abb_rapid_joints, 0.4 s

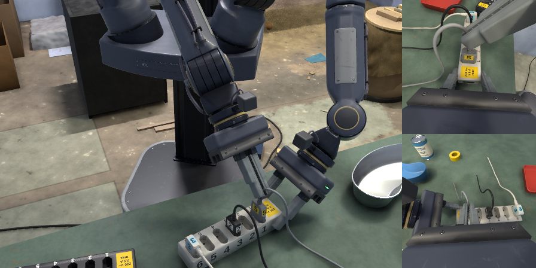R joints -47 86 -34 41 44 26 149, 657 290 102, 52 51 -69, 70 -71 0, 3. L joints 28 55 0 75 49 39 65, 635 310 22, 51 -53 -67, -72 -70 0, 50. Torso joints 507. Camera 1198 294 633, -78 -16 -61, -20 98 0
T_ROB_R: MoveAbsJ [-47.5,86.1,-34.1,41.0,43.6,25.6,149.3], vmax, fine, tool0;
T_ROB_R: g_MoveTo 3.2;
T_ROB_L: MoveAbsJ [27.7,54.5,0.1,74.8,48.6,39.2,65.0], vmax, fine, tool0;
T_ROB_L: g_MoveTo 49.8;
Set_torso [507.5];

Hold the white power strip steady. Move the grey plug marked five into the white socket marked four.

T_ROB_R: MoveAbsJ [-47.5,86.1,-34.2,41.1,43.5,25.7,149.3], vmax, fine, tool0;
T_ROB_R: g_MoveTo 28.2;
T_ROB_L: MoveAbsJ [27.8,54.6,0.0,74.6,48.5,39.4,65.1], vmax, fine, tool0;
T_ROB_L: g_MoveTo 39.7;
